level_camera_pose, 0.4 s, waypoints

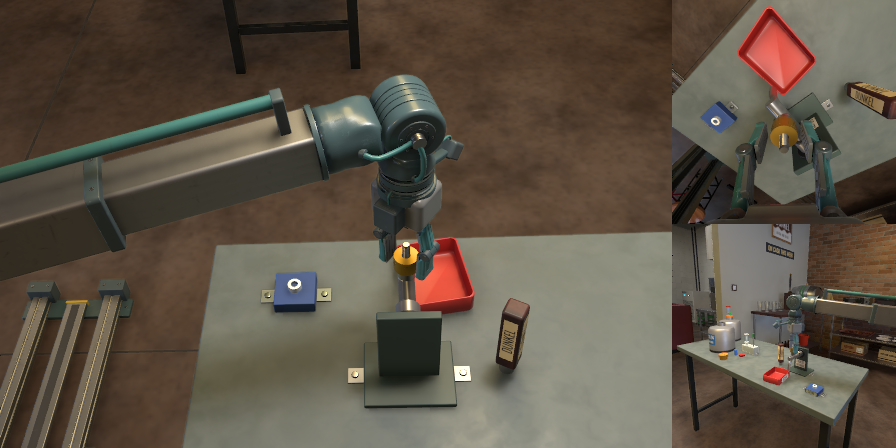R 39 769 671, -1 100 0, 80 0 -60, 43. Base. Camera 919, -5 72 69, 100 7 0
R510692418499600500580500440043 B500500500

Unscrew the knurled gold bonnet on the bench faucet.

R510692418500600500545500411043
